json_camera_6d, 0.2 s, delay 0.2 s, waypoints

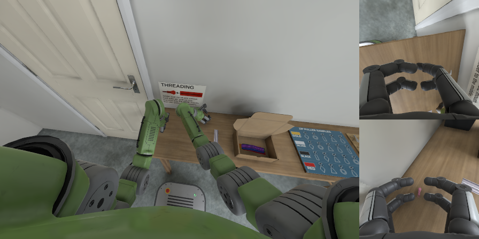R 199 -25 878, 71 12 69, 37 78 -51, 18, tips 18 -17 131, 18 17 131, -18 17 131, -18 -17 131. L -106 29 787, 3 32 95, 29 -91 30, 0, tips 0 -1 147, 18 -11 108, -18 -11 109, -18 12 109. Base. Camera 748, 0 -55 -84
{"right": {"position": [0.199, -0.025, 0.878], "rotation": [0.597, -0.618, -0.511, 0.369, 0.777, -0.510], "gripper": 0.018, "thumb": [0.018, -0.017, 0.131], "index": [0.018, 0.017, 0.131], "middle": [-0.018, 0.017, 0.131], "ring": [-0.018, -0.017, 0.131]}, "left": {"position": [-0.106, 0.029, 0.787], "rotation": [-0.957, -0.264, 0.122, 0.289, -0.910, 0.298], "gripper": 0.000, "thumb": [0.000, -0.001, 0.147], "index": [0.018, -0.011, 0.108], "middle": [-0.018, -0.011, 0.109], "ring": [-0.018, 0.012, 0.109]}, "base": [0.000, 0.000, 0.000]}

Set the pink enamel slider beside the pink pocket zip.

{"right": {"position": [0.212, -0.020, 0.890], "rotation": [0.603, -0.615, -0.508, 0.366, 0.779, -0.510], "gripper": 0.018, "thumb": [0.018, -0.017, 0.131], "index": [0.018, 0.017, 0.131], "middle": [-0.018, 0.016, 0.131], "ring": [-0.018, -0.017, 0.131]}, "left": {"position": [-0.106, 0.029, 0.787], "rotation": [-0.958, -0.261, 0.118, 0.285, -0.913, 0.292], "gripper": 0.000, "thumb": [0.000, -0.001, 0.146], "index": [0.018, -0.011, 0.108], "middle": [-0.018, -0.012, 0.109], "ring": [-0.018, 0.012, 0.109]}, "base": [0.000, 0.000, 0.000]}
